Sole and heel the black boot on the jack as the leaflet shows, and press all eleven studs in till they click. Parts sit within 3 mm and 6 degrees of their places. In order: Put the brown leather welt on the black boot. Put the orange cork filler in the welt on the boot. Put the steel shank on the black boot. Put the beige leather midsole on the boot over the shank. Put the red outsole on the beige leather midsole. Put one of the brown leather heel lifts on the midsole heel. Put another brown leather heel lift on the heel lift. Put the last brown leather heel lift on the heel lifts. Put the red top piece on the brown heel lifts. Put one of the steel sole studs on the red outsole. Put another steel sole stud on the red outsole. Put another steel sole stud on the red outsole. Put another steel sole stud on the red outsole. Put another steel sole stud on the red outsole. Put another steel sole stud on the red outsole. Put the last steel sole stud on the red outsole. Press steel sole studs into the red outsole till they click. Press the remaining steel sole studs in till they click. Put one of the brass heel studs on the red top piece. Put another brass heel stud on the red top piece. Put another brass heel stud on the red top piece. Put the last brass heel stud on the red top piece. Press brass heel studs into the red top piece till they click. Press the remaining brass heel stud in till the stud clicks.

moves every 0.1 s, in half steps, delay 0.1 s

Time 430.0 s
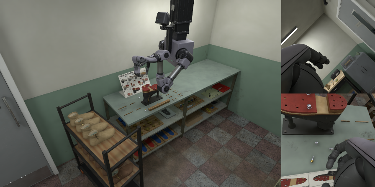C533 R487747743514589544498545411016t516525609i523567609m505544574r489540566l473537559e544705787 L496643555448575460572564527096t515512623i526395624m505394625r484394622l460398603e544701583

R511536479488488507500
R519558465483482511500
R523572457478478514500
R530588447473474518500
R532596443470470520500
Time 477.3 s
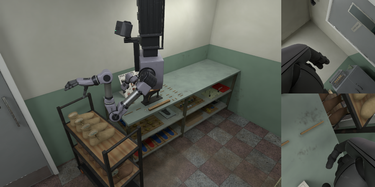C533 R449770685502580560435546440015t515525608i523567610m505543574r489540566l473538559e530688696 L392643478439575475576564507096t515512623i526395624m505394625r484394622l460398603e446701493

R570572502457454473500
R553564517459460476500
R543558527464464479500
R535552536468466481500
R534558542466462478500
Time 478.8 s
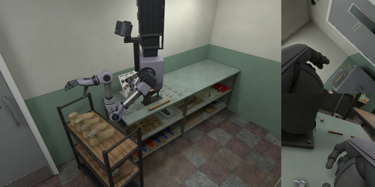C533 R473803698517599503509501400015t515525608i523567610m505543574r489540566l473538559e511700694 L392643478439575474576564507096t515512623i526395624m505394625r484394622l460398603e446701493

R506502505507502492500
R512506509511502484500
R518510511515504476500
R522512513518504471500
R522512513520504470500
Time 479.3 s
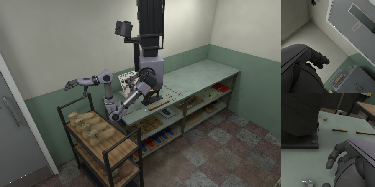C533 R477804701532594512507510401015t515525608i523567610m505543574r489540566l473538559e509704690 L392643478439575474576564507096t515512623i526395624m505394625r484394622l460398603e446701493

R521514514519502473500
R516520511513502480500
R510526507509502488500
R506524505
R504516502
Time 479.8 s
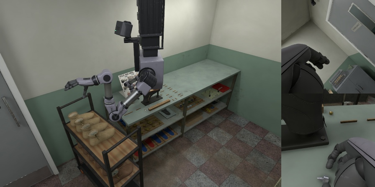C533 R481809703546586520507519402015t515525608i523567610m505543574r489540566l473538559e504712683 L392643478439575474576564507096t515512623i526395624m505394625r484394622l460398603e446701493

R502508499
hold
R500500500
hold
hold
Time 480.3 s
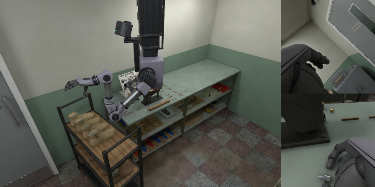C533 R482810703546586521507519402015t515525608i523567610m505543574r489540566l473538559e503712683 L392643478439575474576564507096t515512623i526395624m505394625r484394622l460398603e446701493

hold
R500502500
R500504500
R500506500
R500506500
R500500500
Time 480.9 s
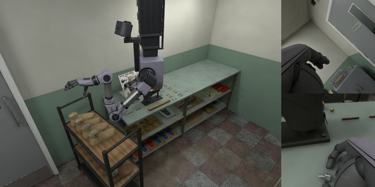C533 R482811703546586520507519402015t515525608i523567609m505543574r489540566l473538559e503713682 L392643478439575474576564507096t515512623i526395624m505394625r484394622l460398603e446701493

hold
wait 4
Ri500499500
Rt500504500i499496500
Rt500505500i499495500
Ri499495500
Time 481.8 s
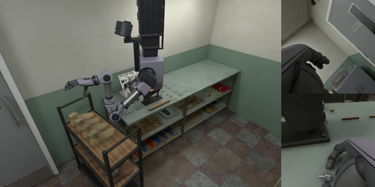C533 R482811703546587521507519402012t515527609i523565610m505543574r489540566l473538559e503713682 L392643478439575474576564507096t515512623i526395624m505394625r484394622l460398603e446701493

Ri499495500
Ri499495500
Rt500502500i499495500
Rt500503500i499495500
Rt500504500i499495500
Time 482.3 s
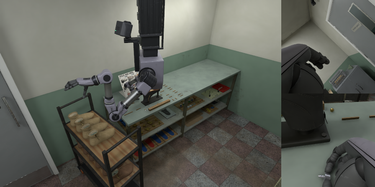C533 R482811703546587521507519402005t515531609i522557610m505543574r489540566l473538559e503713682 L392643478439575474576564507096t515512623i526395624m505394625r484394622l460398603e446701493

Rt500500499i500499499
R501500502t501503498i500497498m500500499r500500499l500500499
R501502502t501504498i500497497m500500497r500500497l500500497
Rt501505498i500495498
R500502500m500500497r500500497
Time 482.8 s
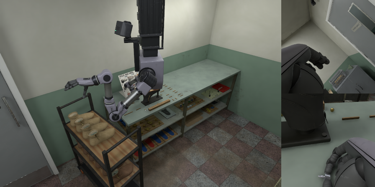C533 R482811704546586521507519402003t515531608i522556609m505543572r489540564l473538557e503713682 L392643478439575474576564507096t515512623i526395624m505394625r484394622l460398603e446701493

Rt501505498m500500497r500500497l500500498
R503502500m500500497l500500498
Rm500500497r500500497l500500498
hold
R500502500m500500497r500501498l500501498
hold
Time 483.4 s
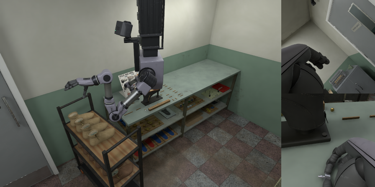C533 R482811704546587521507519402003t515532608i522555609m505543567r489540559l473538554e503713682 L392643478439575474576564507096t515512623i526395624m505394625r484394622l460398603e446701493

hold
Rm500501499r500501499l500501499
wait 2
R499488498
R496474498502500499500
R488456501507502500500
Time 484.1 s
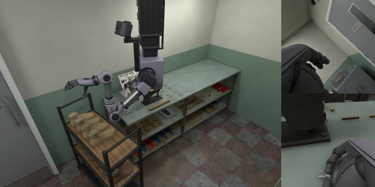C533 R482810703546586521507520402003t515532608i522555610m505544565r488542558l472539552e505711684 L392643478439575474576564507096t515512623i526395624m505394625r484394622l460398603e446701493

R477448500514504499500
R468446497524506502500
R459450496531508501500
R456452498537508502500
R453452501537510502500
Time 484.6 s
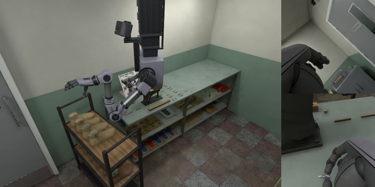C533 R475798703546582533504535407003t515532608i522555610m505544565r488542558l472539552e511705690 L392643478439575475576564507096t515512623i526395624m505394625r484394622l460398603e446701493

R453452501538510504500
R453452501538512507500
R454452500537512509500
R456452501536514511500
R456452501534514515500
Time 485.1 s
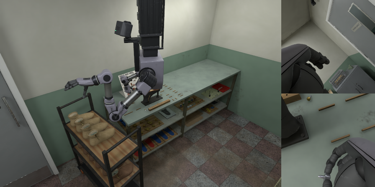C533 R462784704547569556491566426003t515532608i522555610m505544565r488542558l472539552e512703692 L392643478439575474576564507096t515512623i526395624m505394625r484394622l460398603e446701493

R456454501533516517500
R458456501530514520500
R460458500529514521500
R461456502530516523500
R461458502530516523500
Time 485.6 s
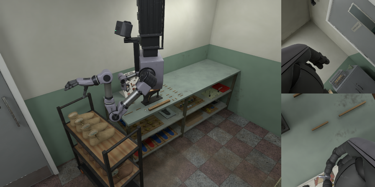C533 R451771705545559567470580449003t515532608i522555610m505544565r488542558l472539552e512703692 L392643478439575474576564507096t515512623i526395624m505394625r484394622l460398603e446701493

R461458502527516525500
R461456502525516526500
R461456505523516527500
R461460502520516530500
R464460502519514531500
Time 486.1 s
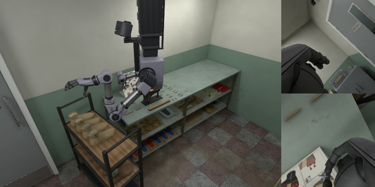C533 R441760706542554573445579474003t515532608i522555610m505544565r488542558l472539552e511705690 L392643478439575474576564507096t515512623i526395624m505394625r484394622l460398603e446701493

R467460503517514532500
R467460503517514532500
R467462503515514533500
R467464503514514535500
R470464503515514533500
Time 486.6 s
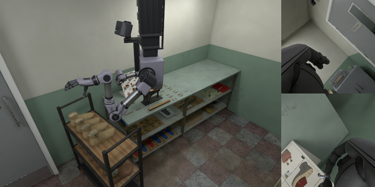C533 R432751707537555575423564491003t515532608i522555610m505544565r488542558l472539552e511705689 L392643478439575474576564507096t515512623i526395624m505394625r484394622l460398603e446701493

R471466502513514530500
R473470501512512526500
R480476503510508520500
R486484501507506515500
R493490500504504509500
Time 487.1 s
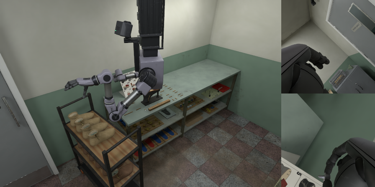C533 R425742707531555577409541507003t515532608i522555610m505544565r488542558l472539552e509709686 L392643478439575474576564507096t515512623i526395624m505394625r484394622l460398603e446701493

hold
R500500500
hold
B499500499
B495502492
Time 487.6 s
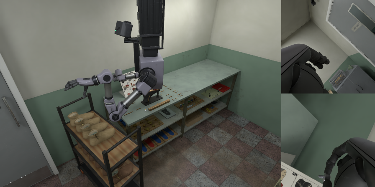C533 R424742707531555578408539509003t515532608i522555610m505544565r488542558l472539552e509710685 L392643478439575474576564507096t515512623i526395624m505394625r484394622l460398603e446701493

B488506479
B479511464
B471516450
B464520438
B459523429
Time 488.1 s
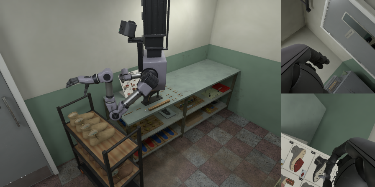C533 R449741712539555574410539519003t515532608i522555610m505544565r488542558l472539552e527710682 L391643488437575481577564499096t515512623i526395624m505394625r484394622l460398603e446701496

B456525424
B455526423
B457525426
B460523430
B466519440
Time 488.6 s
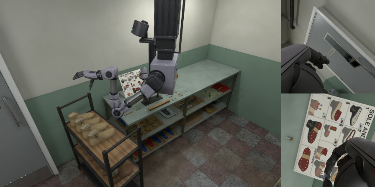C533 R512742711557555561418539542003t515531608i522555610m505544565r488542558l472539552e578709662 L396643511434575499574564478096t515512623i526395624m505394625r484394622l460398603e451701505

B472515451
B479511464
B488506479
hold
hold
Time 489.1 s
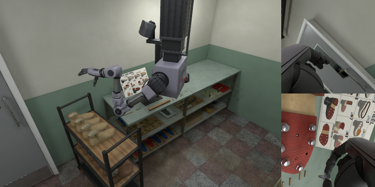C533 R542742705565555552424539553003t515531608i522555610m505544565r488542558l472539552e605710644 L400643522435575508570564469096t515512623i526395624m505394625r484394622l460398603e454701509

hold
hold
hold
hold
R500502500502500503500
R500504503503500508500
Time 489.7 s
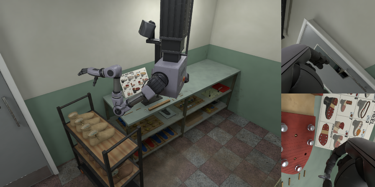C533 R541742705565555553424538553003t515531608i522555610m505544565r488542558l472539552e604710644 L400643522435575508570564469096t515512623i526395624m505394625r484394622l460398603e454701509

R499508506505498514500
R498510507508498517500
R500516507511498522500
R499518508513498528500
R498518511516496531500
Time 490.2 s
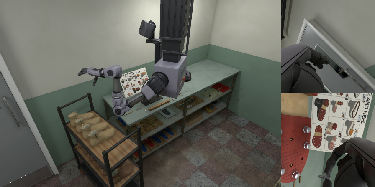C533 R541745707556560557419523554003t515532608i522555610m505544565r488542558l472539552e610706644 L400643522435575508570564469096t515512623i526395624m505394625r484394622l460398603e454701509

R498520511516496531500
R498522511516496531500
R498520511514496532500
R497520510513496530500
R499522508513496528500
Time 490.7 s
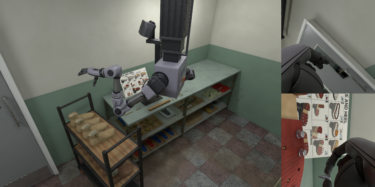C533 R539749710537564567416493553003t515532608i522555610m505544565r488542558l472539552e617701643 L400643522435575508570564469096t515512623i526395624m505394625r484394622l460398603e454701509

R499532506510498520500
R501540504507498512500
R500536503503498508500
R500524500
hold
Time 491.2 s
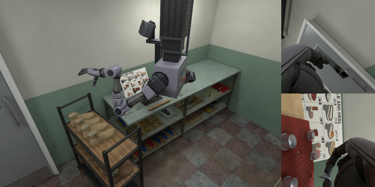C533 R539758712527564572417478551003t515531608i522555610m505544565r488542558l472539552e618705637 L400643522435575508570564469096t515512623i526395624m505394625r484394622l460398603e454701509

hold
R500500500
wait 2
R500502500
R500504503
R500506503
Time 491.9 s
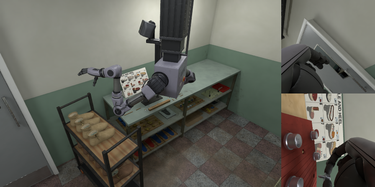C533 R539759712527564572417478551003t515531608i522555610m505544565r488542558l472539552e617706636 L400643522435575508570564469096t515512623i526395624m505394625r484394622l460398603e454701509

R500506503
hold
R498504501
hold
R500504500
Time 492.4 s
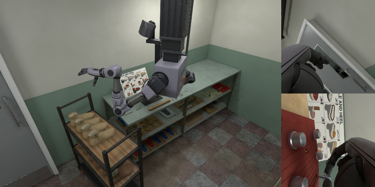C533 R539760712527564572416478551003t515531608i522555610m505544565r488542558l472539552e617706636 L400643522435575508570564469096t515512623i526395624m505394625r484394622l460398603e454701509

hold
hold
R500502500
hold
R500504500
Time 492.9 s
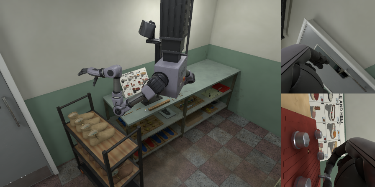C533 R539761712527564572417478551003t515531608i522555610m505544565r488542558l472539552e616707635 L400643522435575508570564469096t515512623i526395624m505394625r484394622l460398603e454701509

hold
R500502500
R500502500
R500504497
R499504496
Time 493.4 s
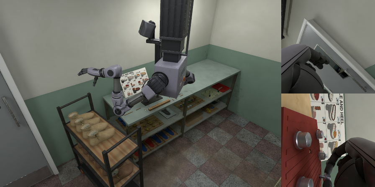C533 R539761712527564572417478551003t515532608i522555610m505544565r488542558l472539552e616707635 L400643522435575508570564469096t515512623i526395624m505394625r484394622l460398603e454701509

R501500502
hold
hold
hold
hold
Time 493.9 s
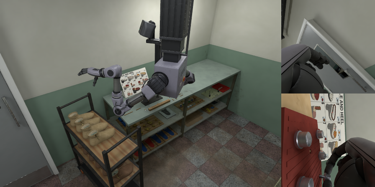C533 R539761712527564572417478551003t515532608i522555610m505544565r488542558l472539552e616707635 L400643522435575508570564469096t515512623i526395624m505394625r484394622l460398603e454701509

hold
R499502498
R498502497
R496504495
R498504494
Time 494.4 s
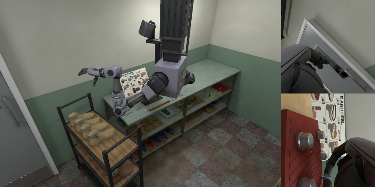C533 R538762712527564572417478551003t515532608i522555610m505544565r488542558l472539552e616708634 L400643522435575508570564469096t515512623i526395624m505394625r484394622l460398603e454701509

hold
hold
hold
Rt501504498i500497498
Rt500501500i500499500
Rt500499500i500501500
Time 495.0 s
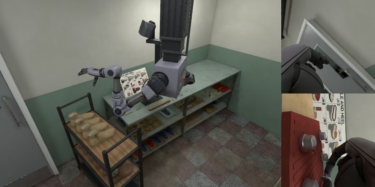C533 R538762711527564572417478551003t515531608i522555610m505544565r488542558l472539552e616708634 L400643522435575508570564469096t515512623i526395624m505394625r484394622l460398603e454701509

hold
Rt500499500i500501500
Rt500499500i500501500
Rt500497500i500503500
Rt500494500i501509500m500499503r500499502l500499502
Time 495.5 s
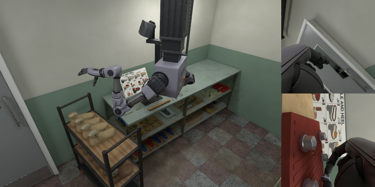C533 R538762711527564572417478551006t515530609i522557610m505544565r488542558l472539552e616708634 L400643522435575508570564469096t515512623i526395624m505394625r484394622l460398603e454701509

Rt501493500i501510500m500499506r500499505l500499504
Rt501496500m500499507r500499505l500499505
Rt501500500m500500506r500499505l500499505
Rr500499504
Rt500501500
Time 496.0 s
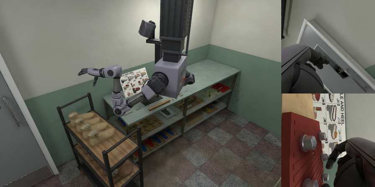C533 R538762711527564572417478551016t516525609i523567610m505543573r489540564l473538558e616708634 L400643522435575508570564469096t515512623i526395624m505394625r484394622l460398603e454701509

Rm500500501l500500501
Rr500500501
R499492498
R500484497
R503470500
R507460502
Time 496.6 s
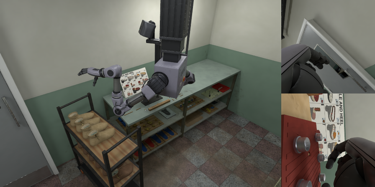C533 R538760711527564572416478551015t516525609i523567610m505543574r489540566l473538559e616707634 L400643522435575508570564469096t515512623i526395624m505394625r484394622l460398603e454701509

R510458507
R513466508
R509480506
hold
R500500500
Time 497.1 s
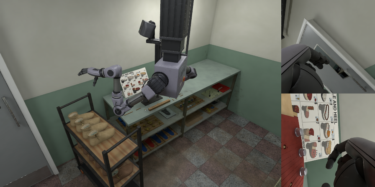C533 R541752712527564572416478550015t516525609i523567610m505543574r489540566l473538559e621697643 L400643522435575508570564469096t515512623i526395624m505394625r484394622l460398603e454701509

hold
R501498502501502502500t500499500i500502500
R503492500500508507500t500495500i501505500
R505484496497516515500t500492500i501508500
R508476497493524523500t500489502i501510502
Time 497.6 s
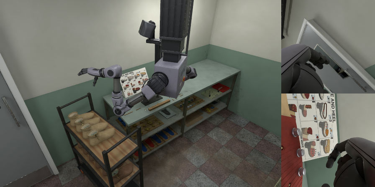C533 R541750712527566570421474555022t516521609i523572610m505543574r489540566l473538559e621696643 L400643522435575508570564469096t515512623i526395624m505394625r484394622l460398603e454701509

R509470496493532530500t500489507i501511507
R512468496492538536500t500489511i501510510
R512468493490544540500i500505508
R515474496490546540500i500503505
R515482496490546540500t500499502
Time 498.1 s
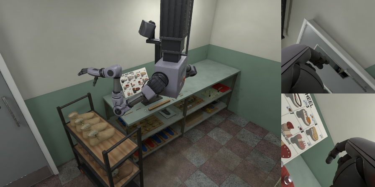C533 R544743710525580555455459580043t515507620i524585621m505543574r489540566l473538559e621693648 L400643522435575508570564469096t515512623i526395624m505394625r484394622l460398603e454701509

R516494495490544540500
R515502493489544541500
R515512493490544540500
R514516495491542537500
R512518496491536532500
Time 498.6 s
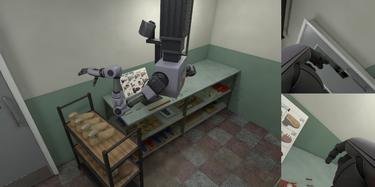C533 R547744708513591540500459591043t515507621i524586622m505543574r489540566l473538559e620693648 L400643522435575508570564469096t515512623i526395624m505394625r484394622l460398603e454701509

R510516497494528525500
R509512498496520518500
R506508498498512511500
R503502500499506506500
hold
